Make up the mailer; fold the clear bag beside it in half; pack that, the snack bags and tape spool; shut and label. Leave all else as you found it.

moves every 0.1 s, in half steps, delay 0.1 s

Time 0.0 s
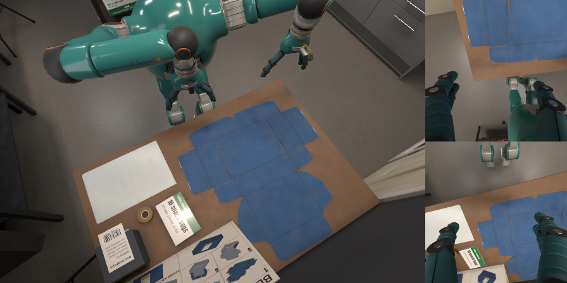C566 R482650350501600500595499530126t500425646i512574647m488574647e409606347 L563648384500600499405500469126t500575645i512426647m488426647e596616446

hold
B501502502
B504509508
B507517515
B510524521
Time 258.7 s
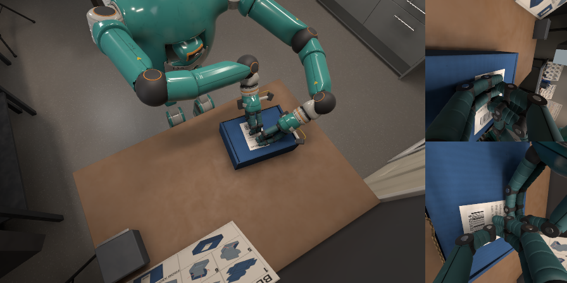C566 R538679338519581445527442423000t500504641i512501644m488503645e462616337 L545679328429564471440423478000t500507640i512503643m488503644e587649419

R492508523t500500499i500499499m500494497
R490510528t500494502i500503502m500499500
R490510528t500493502i500504502m500499500
R491508526
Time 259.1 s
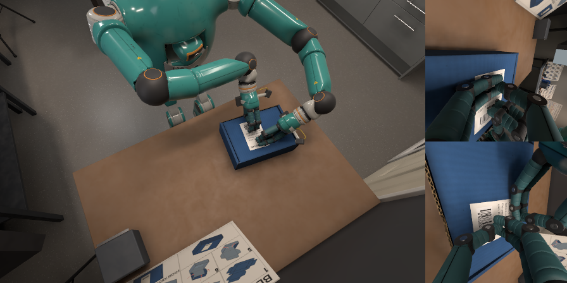C566 R536679342519581445527442423000t500502641i512504645m488505647e462616337 L545679328429564471440423478000t500507640i512503643m488503644e587649419

R493506525i500503501
R496506515t500495502
hold
Ri500503501
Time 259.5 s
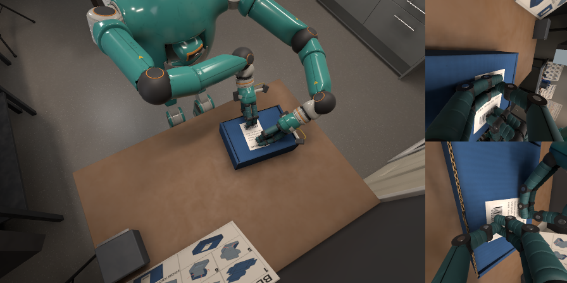C566 R535680347519581445527442423000t500499642i512505646m488507648e463616338 L545679328429564471440423478000t500507640i512503643m488503644e587649419

Rt500499501i500501500m500494498
Ri500499500 L504524501504502501500
R500508500t500500501i500499499 L500510500504504501500
R500512500i500498499m500494497 L497494503502506501500
R500514500 L488492522
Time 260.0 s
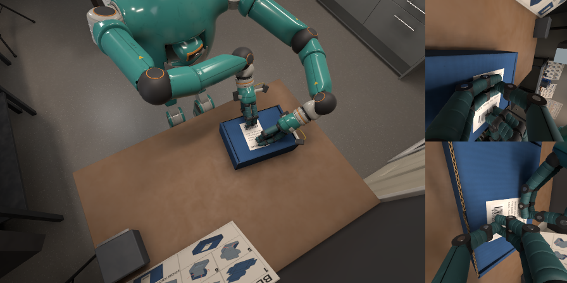C566 R535680347519581445527442423000t500499642i512506646m488507648e463616338 L545678328429565473439424478000t500506640i512500644m488499645e587649418

R500516500t500500501 L484498537501504502500
Rm500493498 L490512530t500488495i500506497m500508496
L496522514t500476487i500517490m500519489
Ri500497499 L499522504t500471482i500521487m500524485
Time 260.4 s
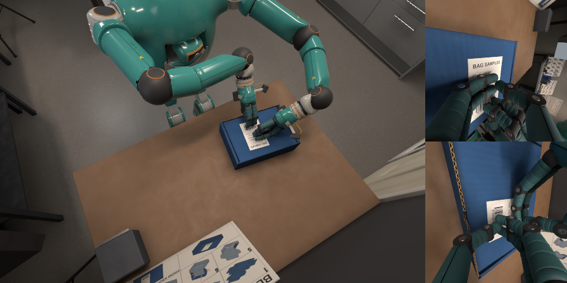C566 R535680347519581445526441423000t500501642i512506646m488508647e464616338 L542678334428564475439423479000t500504640i512498644m488497645e589649422

Lt500481488i500513492m500515491
L498514499502500501500t500489494i500506497m500508496
Lt500495497i500501500m500503499
R501510498 L500506500t500498498i500498501m500500501
R499480498504498501500t500492503i500503500m500500499 L507474504502500499500t500507501i500490503m500492502
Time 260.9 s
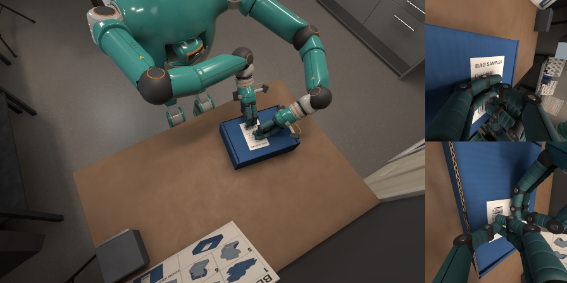C566 R535680347519581444526441423000t500501642i512507646m488508647e464616338 L543679334428564474439424479000t500500639i512501643m488500643e589650422

R491448494t500478504i500515501m500513500 L520440512502500494500t500524504i500475505m500477504
R469434485506500502500t500475503i500521501m500519500 L545434527498498485500t500535505i500468505m500468504e525442523
R444450477510502503500t500475501i500521500m500522500 L566456541499498475500t500530504i500473502m500473502
R432464469511500505500t500485500 L578468548500496469500t500516501i500485500
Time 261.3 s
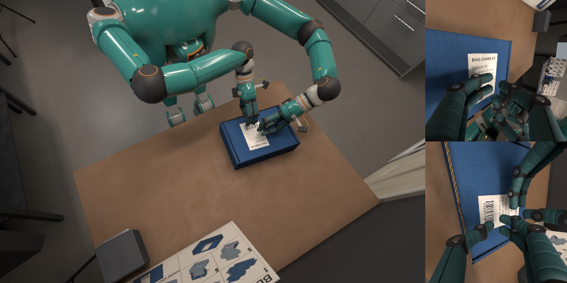C566 R532671345519583447528444422016t500483645i512517647m488516647e459611336 L548669337432569474435427479021t500520643i512481648m488482648e592643425

R426470467511500505500 L581472547500496469500t500505501i500495499m500495499
R426470467511500505500 L578474548502496469500t500500501
R428472468511500505500 L578474548500496469500i500501500
R428472468513500506500 L578474548500498469500t500498501i500501500m500501500
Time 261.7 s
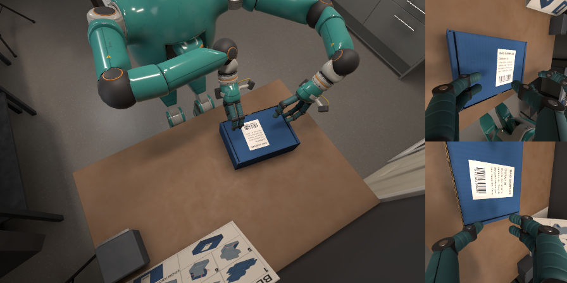C566 R516664339516587454529451418045t500469646i512530646m488530647e442606329 L565663347451583472420445476051t500535645i512467647m488467648e597632436

R428470468513502506500 L578474548500498469500i500502499
R428470468511502505500 L579474546500496469500m500501499
R428472468511500505500 L579474546500496469500t500499500
R428472468511500505500 L578474548500496469500m500501499
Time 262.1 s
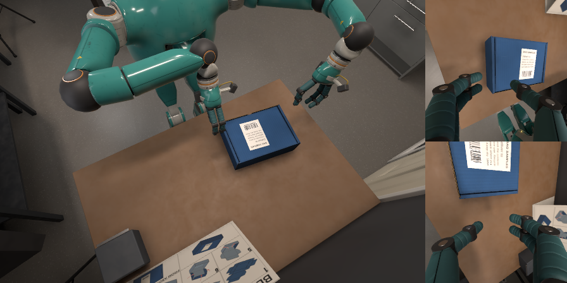C566 R500657332513592462530460414045t500468646i512531646m488531647e423604325 L583657358472592470410465474048t500533645i512469647m488468647e600624446

R432472469511500505500 L573476545500496471500t500499500i500501500m500501500
R459484483 L545486527501498482500t500499500
R487496494
hold
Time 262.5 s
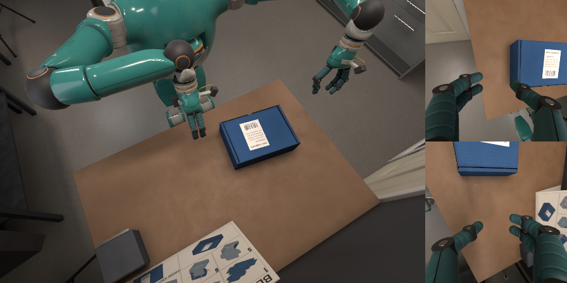C566 R486652327511594469531467411045t500468646i512531646m488531647e408602326 L598651367492595470405483472046t500532645i512469647m488469647e600618455

hold
hold
hold
R500500500
R499500502 L498502499
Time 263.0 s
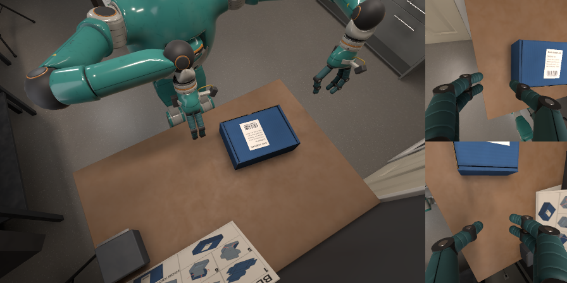C566 R486652327511594469531467411045t500468646i512531646m488531647e408602326 L598652366492595470405483472046t500532645i512470647m488469647e600618455

hold
hold
hold
hold
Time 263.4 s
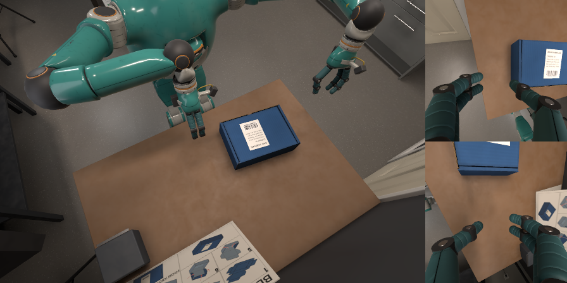C566 R486652327511594469531467411045t500468646i512531646m488531647e408602326 L598652366492595470405483472046t500532645i512470647m488469647e600618455

hold
hold
hold
hold
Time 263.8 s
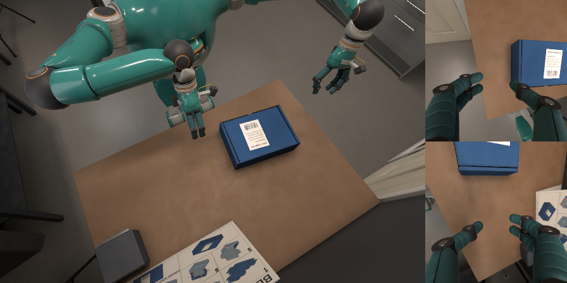C566 R486652327511594469531467411045t500468646i512531646m488531647e408602326 L598652366492595470405483472046t500532645i512470647m488469647e600618455

hold
hold
hold
hold
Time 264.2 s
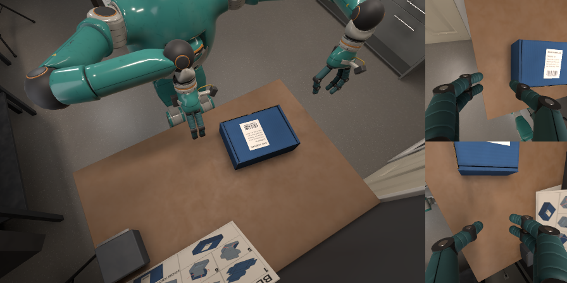C566 R486652327511594469531467411045t500468646i512531646m488531647e408602326 L598652366492595470405483472046t500532645i512470647m488469647e600618455

done
